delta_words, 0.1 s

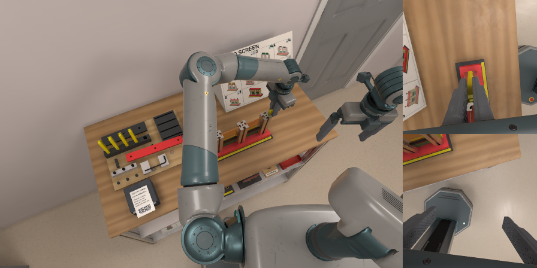R 436 706 353, 0 100 0, 100 0 -1, 128. L 291 896 575, 3 100 2, 40 0 -92, 11. Base. Camera 1084, -3 89 46, 100 3 0

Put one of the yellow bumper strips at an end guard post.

R right 0 L down 24 tipaway 0 close 11 B500500500
